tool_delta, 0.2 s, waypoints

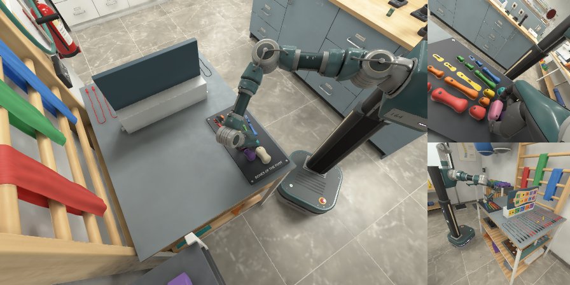R 122 861 459, 0 100 2, 87 -1 49, 27, tips 15 17 124, 15 74 126, 6 45 63, -10 43 56, -22 42 50. Base. Camera 1692, -2 88 48, 100 2 0

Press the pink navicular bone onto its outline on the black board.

R501500503500500500485t500510499i500491498m500499501r500500500l500500500
